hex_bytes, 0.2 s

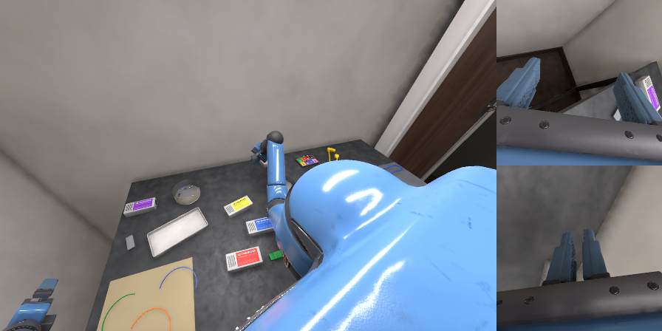R 33 594 717, -40 85 35, -74 -52 43, 14. L -557 564 84, -64 58 50, 26 -45 85, 94. Base. Head -46 41. Camera 694, 0 66 75, 100 0 0

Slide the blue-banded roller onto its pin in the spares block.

9BE9608A68958B14BFD9D800800800800800800000800800800800800
